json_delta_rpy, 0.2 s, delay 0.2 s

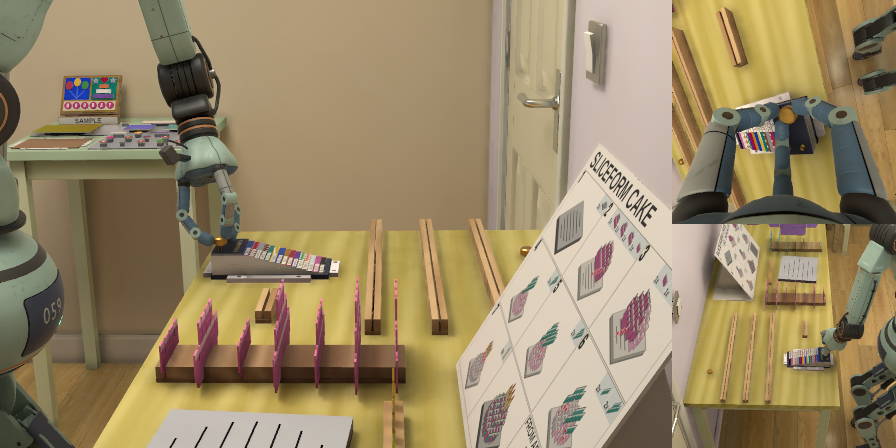R 299 76 67, 25 -44 -87, -56 67 -49, 17, tips 0 -15 144, 18 8 145, -15 5 145. Base. Camera 543 -1264 463, -5 96 -27, 100 5 -2

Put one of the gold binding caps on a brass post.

{"arm": {"position": {"x": 0.0, "y": -0.5, "z": -2.4}, "grip": 0.02}}
